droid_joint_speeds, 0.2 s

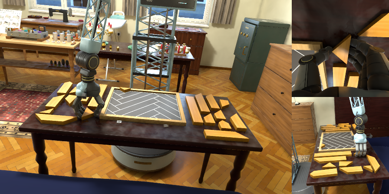R joints 25 82 -3 81 9 17 55, 675 -310 23, 0 0 -100, 1 -100 0, 47, tips 0 -36 176, 30 34 178, 0 34 178, -30 34 178. Torso joints 828. Camera 1653 -26 612, -90 0 -43, -4 100 8

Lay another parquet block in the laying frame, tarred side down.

[0.00, -0.05, 0.00, 0.05, 0.00, 0.00, 0.00, 0.79, 0.000, 0.000, 0.000, 0.000, 0.000, 0.000, 0.000, 0.000, 0.000, 0.000, 0.000, 0.000, 0.001]
